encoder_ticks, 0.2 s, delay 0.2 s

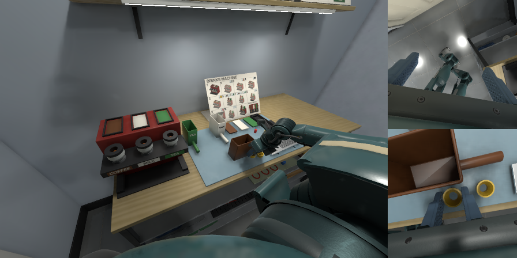R joints 102 116 -120 120 -112 57 21, 296 -513 58, 34 -7 -94, -19 -98 0, 31. L joints 148 78 -117 109 -69 114 -108, 340 400 350, 0 -1 -100, 65 -76 1, 110. Torso joints 389. Base. Head -34 38. Camera 101 -48 530, 65 -44 -62, -56 -83 0
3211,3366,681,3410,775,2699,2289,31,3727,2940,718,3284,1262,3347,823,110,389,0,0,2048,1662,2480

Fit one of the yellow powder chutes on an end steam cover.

3235,3391,820,3448,857,2846,2257,0,3727,2940,719,3283,1262,3348,823,110,389,0,0,2048,1663,2480
